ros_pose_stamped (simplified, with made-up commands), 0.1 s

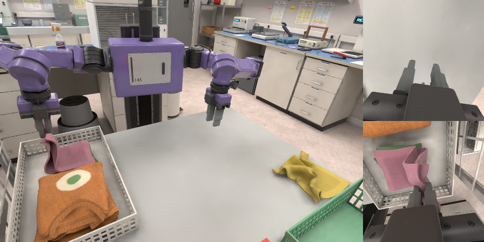R 427 -400 939, -9 -10 -99, 20 -98 8, 10. L 463 171 915, 0 -5 -100, -99 -17 1, 33. Base. Camera 1070 -202 1319, -80 32 -51, 34 94 5
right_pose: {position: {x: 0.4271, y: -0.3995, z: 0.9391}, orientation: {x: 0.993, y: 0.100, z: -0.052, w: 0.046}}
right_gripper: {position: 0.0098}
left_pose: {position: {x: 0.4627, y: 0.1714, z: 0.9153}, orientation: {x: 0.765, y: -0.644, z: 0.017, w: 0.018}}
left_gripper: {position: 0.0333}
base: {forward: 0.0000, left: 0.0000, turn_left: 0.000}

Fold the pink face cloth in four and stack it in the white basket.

right_pose: {position: {x: 0.4273, y: -0.3995, z: 0.9209}, orientation: {x: 0.991, y: 0.096, z: -0.046, w: 0.085}}
right_gripper: {position: 0.0061}
left_pose: {position: {x: 0.4628, y: 0.1712, z: 0.9152}, orientation: {x: 0.765, y: -0.644, z: 0.017, w: 0.018}}
base: {forward: 0.0000, left: 0.0000, turn_left: 0.001}
